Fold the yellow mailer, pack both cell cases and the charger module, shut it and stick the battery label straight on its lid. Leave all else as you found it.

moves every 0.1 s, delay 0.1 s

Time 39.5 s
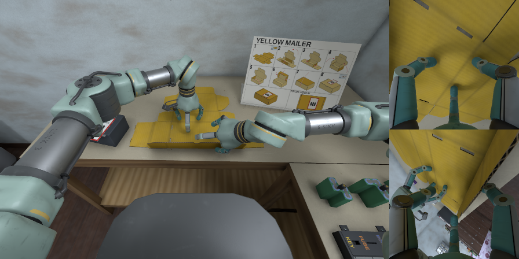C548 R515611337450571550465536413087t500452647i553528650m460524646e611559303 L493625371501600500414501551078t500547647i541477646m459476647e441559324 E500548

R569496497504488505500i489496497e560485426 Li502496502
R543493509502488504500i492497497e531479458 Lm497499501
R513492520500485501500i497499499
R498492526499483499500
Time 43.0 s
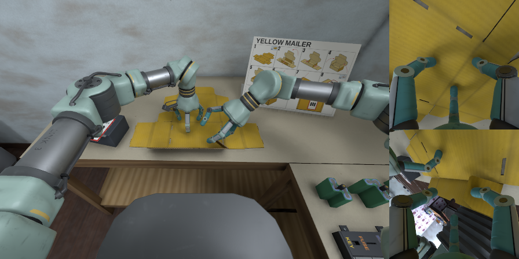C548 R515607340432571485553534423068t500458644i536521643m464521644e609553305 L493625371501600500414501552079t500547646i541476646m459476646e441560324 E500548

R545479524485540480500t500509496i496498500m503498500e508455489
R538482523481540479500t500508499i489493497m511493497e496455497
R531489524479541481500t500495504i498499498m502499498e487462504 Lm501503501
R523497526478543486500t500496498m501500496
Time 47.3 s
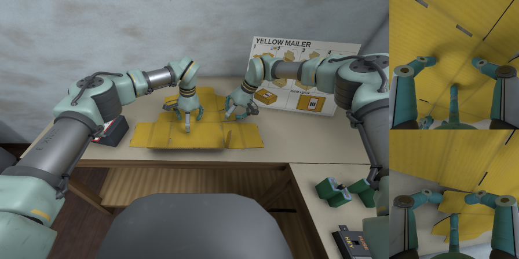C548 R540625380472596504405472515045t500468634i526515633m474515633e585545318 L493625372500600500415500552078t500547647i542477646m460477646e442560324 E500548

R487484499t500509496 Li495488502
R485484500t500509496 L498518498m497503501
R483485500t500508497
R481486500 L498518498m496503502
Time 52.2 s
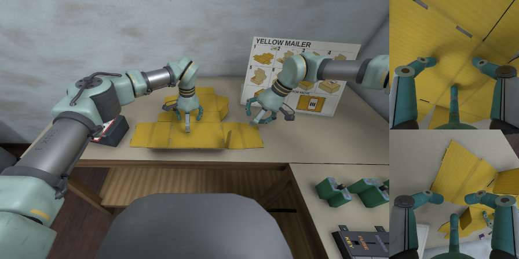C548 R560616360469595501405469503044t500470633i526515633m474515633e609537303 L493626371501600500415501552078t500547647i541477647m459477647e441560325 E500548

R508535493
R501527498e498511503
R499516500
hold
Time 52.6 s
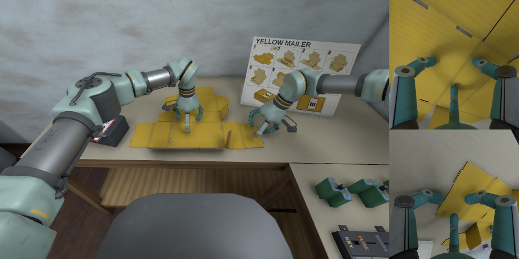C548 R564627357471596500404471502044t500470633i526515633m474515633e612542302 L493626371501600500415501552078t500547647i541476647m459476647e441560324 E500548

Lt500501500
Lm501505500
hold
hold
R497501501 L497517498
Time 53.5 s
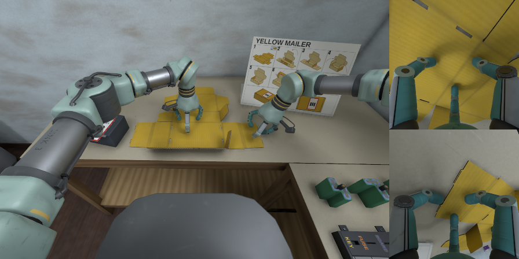C548 R563628358472596500404472502044t500470633i526515633m474515633e611541302 L493626371501600499415501552078t500547646i541476647m459478646e441560324 E500548

Lm501502501
R496500500
R496501500 Lm501501501
Rt500502500 Lm501500501
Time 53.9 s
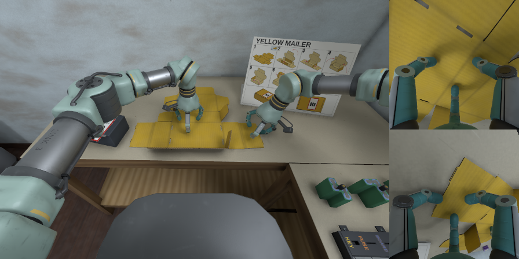C548 R561628358472596500404472502045t500468633i526515633m474515633e610541303 L493626371500600500414501552078t500548647i541477647m459479646e441560324 E500548

hold
Rt500503500 Lm501499501
Rt500504500 Lt500499500i496491501
R496500500 Lm501498501
R495499500t500505499
R494498500 Lm501498501
R494496500 Lm501498501
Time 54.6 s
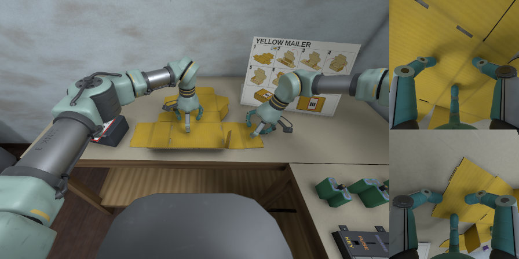C548 R561628358472596500404472502046t500468633i526515633m474515633e610541303 L493626371501600500414500551078t500547647i541477646m459478646e441560324 E500548

R494493500t500506499 Lt500499500m501497501
R494491499t500507498
R493488499t500508497 L501518497
R492486499 Li495491502m501497502
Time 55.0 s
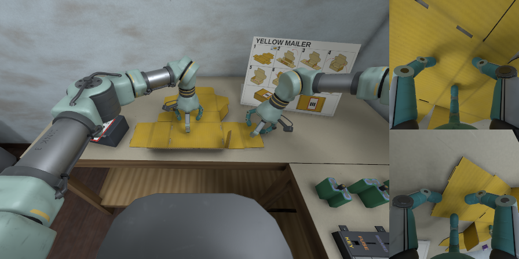C548 R561626358472596500404472502046t500467635i526515633m474515633e610540303 L493626371501600500414500551078t500547647i542477646m460478646e441560324 E500548

R490483500t500509496 Lm500496502
R489482500t500510496 L500518497
R486481500t500510495
R484481500t500510496 L499518497
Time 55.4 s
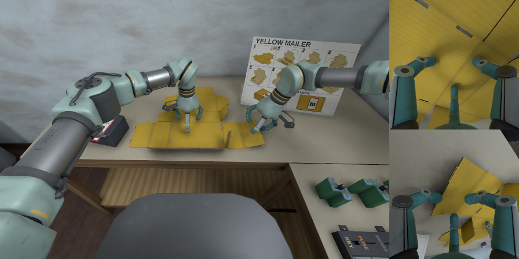C548 R560621358472596500404472502046t500468633i526515633m474515633e610538302 L493626371501600500414501551078t500547647i542477646m460478647e441560324 E500548

R481482500t500510496 L499517497i494491502m500495501
R480484500 L498517497
R480486499t500506499
R483490499t500503501 L498517497m500495501
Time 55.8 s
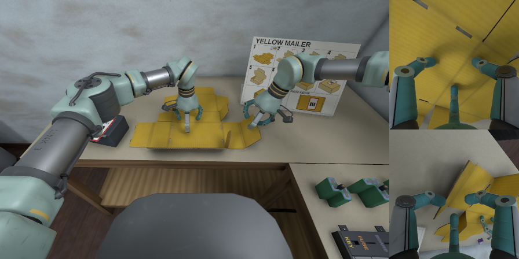C548 R555615358472596500404472502040t500476628i526515633m474515633e608534303 L493626372501600500414501551078t500546647i541475646m459477647e441560324 E500548

R493496499t500500503
R508502500t500496503
R521510500t500494503 Li495494502m501497501
R528519500t500494502 Lt500502501i496495502
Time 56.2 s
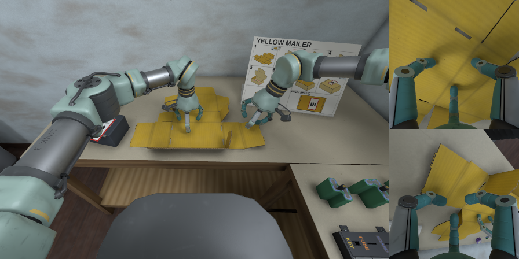C548 R554614357471596500404471502041t500475631i526515633m474515633e608533303 L493626371501600500414501551078t500545646i540474647m458475647e441560324 E500548

R524520500
R514514500 Lt500503501i496496502m501498501
Lt500503500m502498501
Li496496502
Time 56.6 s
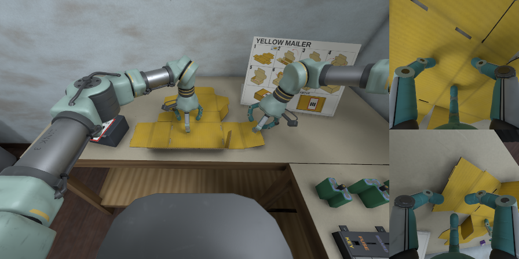C548 R561619357471596500404471502044t500470633i526515633m474515633e611537301 L493625371501600500414501551078t500546647i540475647m459476647e441560324 E500548

Lt500503500i496496502
Li497497502
R500501499500500501500t500497501i503502502m497501502
R503508494500500508500t500494506i509505510m491505510 Li497497501
R506514489500500515500t500489510i509505510m491505510
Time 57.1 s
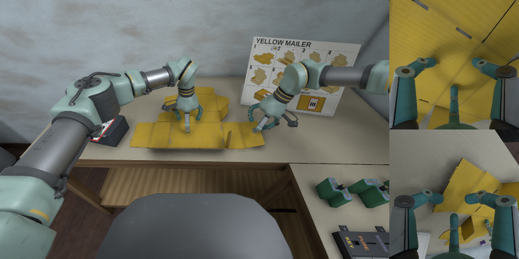C548 R562620357471596500404471502045t500470633i526515633m474515633e612537301 L493626371501600499414501551078t500547647i540475647m459476647e441560324 E500548

R506510489500500521500 Li497497501
R501502493500500523500t500493506 Li497498501
R490495498501500523500t500498502 Li497498502m503498501
R477493500501500521500t500497501
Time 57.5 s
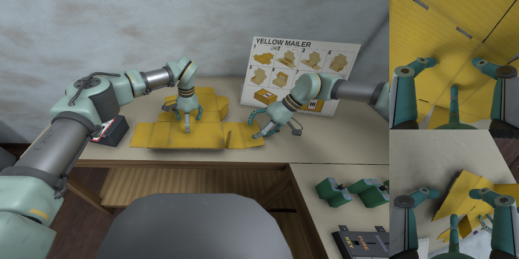C548 R562623354452588500412452502066t500459643i535520643m465520643e619546295 L493626371501600500414501551079t500547647i540476646m459477647e440560324 E500548

R464494501500500515500t500501498
R457493501t500500498
R459485501
R466474500 Li497498502
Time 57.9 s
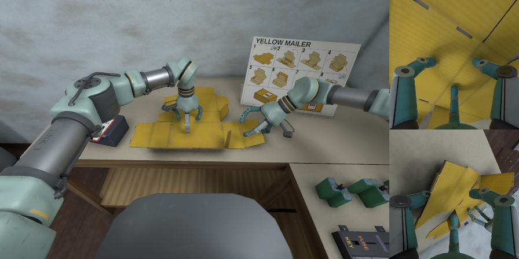C548 R551620354436577500423436501066t500459642i535520643m465520643e619551295 L493626371501600500414501551079t500547647i541476646m459477647e440560324 E500548

R469464500t500500501
R466458500e488475509
R459459500e483473512
R452464501t500504500 Lm503497500
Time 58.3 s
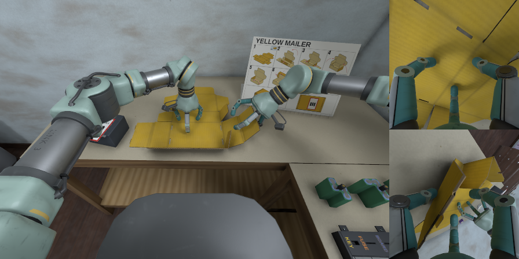C548 R540609355436577501423436501068t500456643i535520643m465520643e616546298 L493626371501600500414501551079t500548647i541476646m459477647e440560324 E500548

R447475501500500501500
R446486501500500502500 Li498498502
R450497500500500504500t500503500 Lt500501501
R457504500500500505500
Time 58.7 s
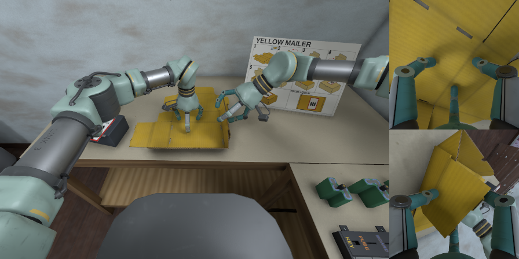C548 R524600355436576501424436501066t500458643i535520643m465521643e609539304 L493625371501600500414501551079t500547646i541476646m459477646e441559324 E500548

R470505500500500505500
Rt500504499 Lt500501500i498499502
Rt500505499
Rt500507499 Lm504497501
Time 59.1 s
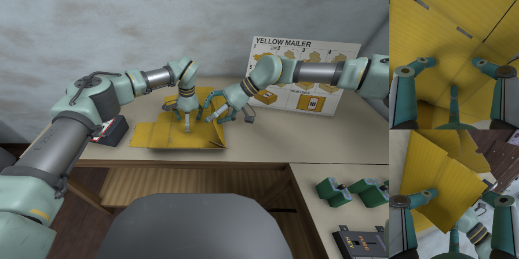C548 R515601355433574501426433501068t500456644i535520643m465521643e603541308 L493625371500600500414500551079t500548647i541476646m459477646e441559324 E500548

Rm500499501
Rt500509499 Lt500500501m504496501
R505495500500500499500
R519485500500500495500t500510498
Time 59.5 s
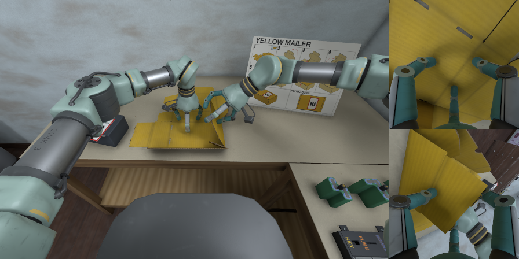C548 R514601355433574501426433501069t500455644i535520643m464521644e603541308 L493625371501600500414501550079t500548647i541476646m459477646e440560324 E500548

R533474500500500489500t500509498
R542466500500500483500
R537459499500500479500t500501499m500500499 Lm504497501
R524452500500501477500t500499500 Lt500501500i498500502
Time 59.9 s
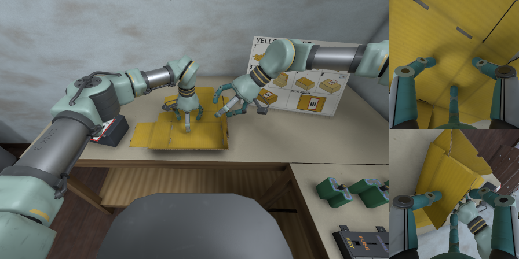C548 R525593355443582501418443501062t500465642i535520643m465520644e605533305 L493625371500600500414500550078t500547647i541476647m459476646e441559324 E500548

R501458499499501474500t500495501 L497504496501503500500
R477476497499500469500t500495501 L495481494502508500500
R460500494499500467500t500495501 L488459490505516499500t500500499
R453517492500500467500 L479440485510525496500t500499500i501501500m500501500
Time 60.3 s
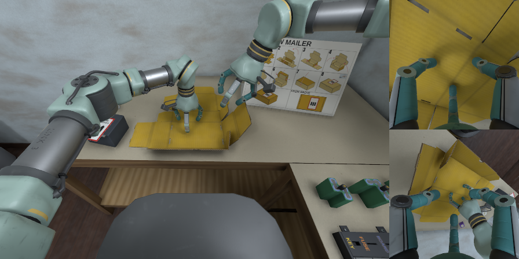C548 R526583354470595500405470502065t500461642i535520643m465520643e595515303 L492623370500600500416500555077t500548647i539475648m462473647e439559323 E500548

R459531491501500473500 L471435478514532494500i501501499m497503500
R470542493501500482500 L467440475517537493500i502501498m497503499
R482551496501500491500 L463447472518539492500
R490555499 L461453469519539491500
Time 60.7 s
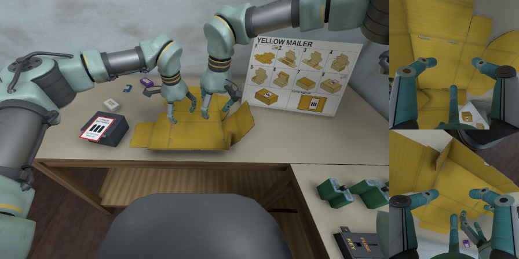C548 R515591352497600500400497502066t500459643i535520643m465520643e569509310 L485605365508599513436495577077t500547647i539477647m460476647e421547320 E500548

R494555499500500499500 L457464462519534489500
R496552499 L454477453518525487500
R497547498 L451492445516517486500
R499544498 L451502442515511485500
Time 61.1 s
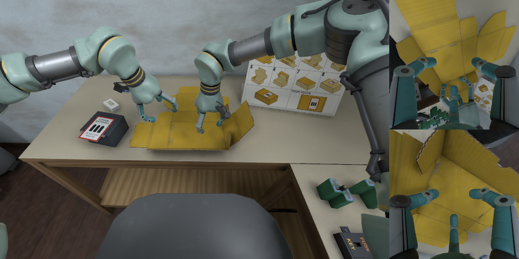C548 R512610352501600500400501502066t500459643i535520643m465520643e563519315 L471592354528592527470482593078t500547647i541477646m460476646e392546306 E500548

R500539498 L458514444514507485500
R500534499 L471529450514506484500
R501528500e500526507 L487542459514505483500
R502523500e501524506 L502552471513504484500
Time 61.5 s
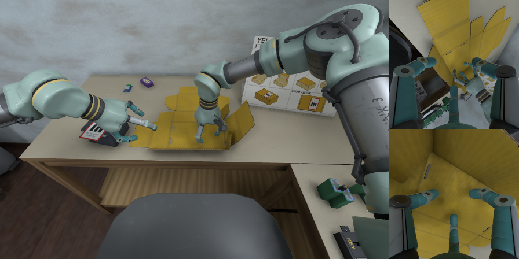C548 R512625352501600500400501502066t500459643i535520643m465520643e563528319 L457598335549578540475469592078t500547647i541477646m460476646e369557282 E500548

R502517499 L510546480510503487500
L510530489506502492500
Rt500500501i499501502m499501501
Rm499501502
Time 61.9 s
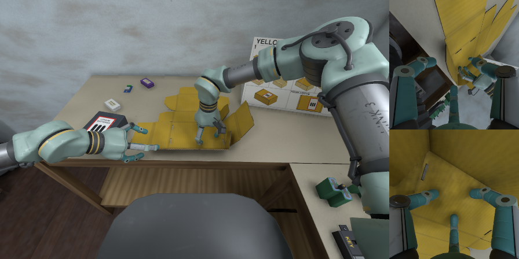C548 R512627353500600501400500502066t500459642i536520641m465520642e563532321 L459611330560566546474462589078t500547647i541477646m460476646e363568270 E500548

Rt500500502i499501503
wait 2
R502516499t500500502i499501503m499501502
Rm499502503 L501500502
Ri499502504m498502503 L502500503
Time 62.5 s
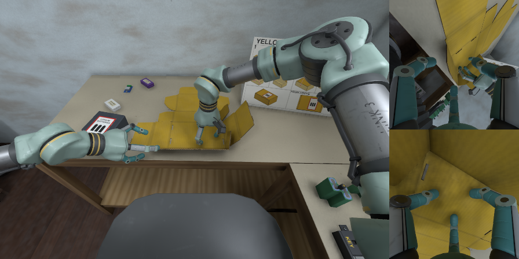C548 R512627353501600500400501502066t500459643i536520642m465520642e563532322 L459612330560565546473462589078t500547647i541477646m460476646e363568269 E500548

hold
hold
Ri498503503
hold
Rm497503502
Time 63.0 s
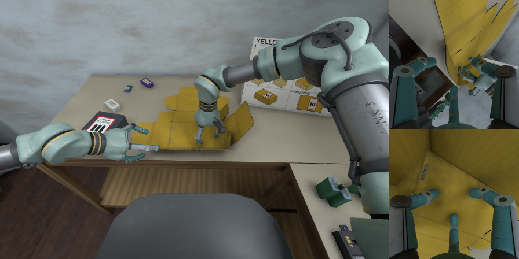C548 R511626353500600500400500502065t500459644i536519643m465520643e563532322 L459612330560565546474462589078t500547647i541477646m460476646e363569270 E500548

L502500501
R503516497i498504503 L515503504
R504516495i498504502 L530505509500501500500
R504515495m497504501 L530499516500504500500
L520490522500508500500e515494528
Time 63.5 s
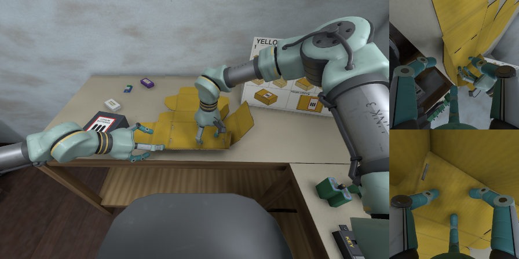C548 R512626353500600500400500502065t500459644i535520643m465520643e563532321 L465613332561565545474462589078t500547647i541477646m460476646e365571273 E500548

Rt500499500m497504501 L510484526499514501500e509482523
Ri499503502 L508483527499519502500
R503515496 L512486526499522503500
L517489525499524504500
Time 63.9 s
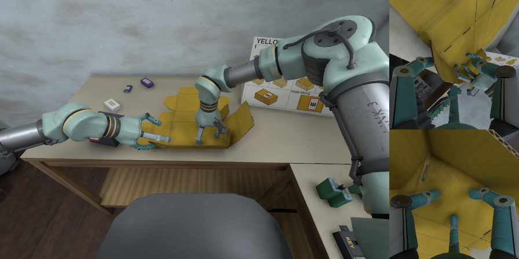C548 R512626353500600500400500501066t500460643i534521643m464521643e564532321 L469609340566567534489463592079t500547647i542475646m460476646e370568282 E500548

L522491519499526504500i498502500
Ri501503503 L526493513499526503500i497502500
L528493503500528502500
L529494496500529501500i496503500
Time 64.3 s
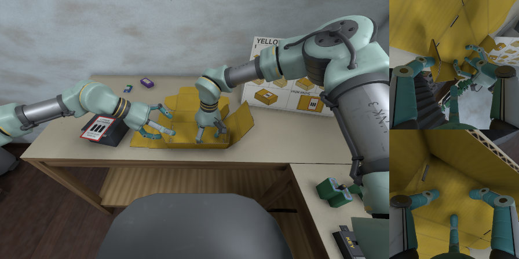C548 R512626352500600500400500502066t500460643i534521643m464521643e564532321 L476607345570570514518464592079t500547647i543475646m460476646e378565293 E500548

L528496490500530500500
Ri502502503m499503502 L526498487500529500500
L522501486500525500500
L519502486500520500500
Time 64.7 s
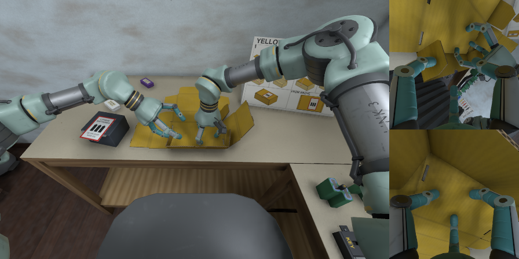C548 R512626352499600500400499502066t500460643i534521643m464521643e564532321 L484605341570570490547465581078t500547647i541477647m460476646e387564303 E500548

L515504488500513500500i497501500
Ri503502503 L511504491
L507503494
Rm499502502 L504501497
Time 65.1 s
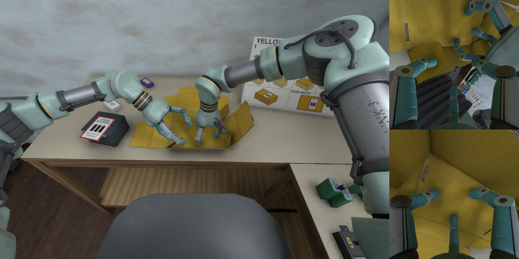C548 R512626352499600500400499502066t500460643i535521643m464521643e564531321 L489607337568570479559465573077t500547647i540477647m460476646e393565307 E500548

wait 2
Ri504502503
Rm500502502
R503514496 L493497506499493501500t500493494i493504493m506504494
R503511496m500502501 L477491517497479505500t500489490i489506488m510506489
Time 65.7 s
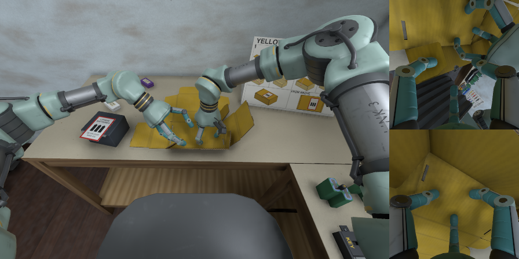C548 R512626352499600500400499502066t500460643i535521643m464521643e564531321 L489607337568570479559465573077t500547647i540477647m460476646e393565307 E500548

R503508496 L463485527493467510500t500488488i489506487m511507487
R503506496i505502503 L458480531488462517500t500489492i496502498m505503497
R505505497 L462481530484461520500t500490498i492505498m510506498
R509505498t500499500 L470485529480460521500t500487496i483510493m518510493
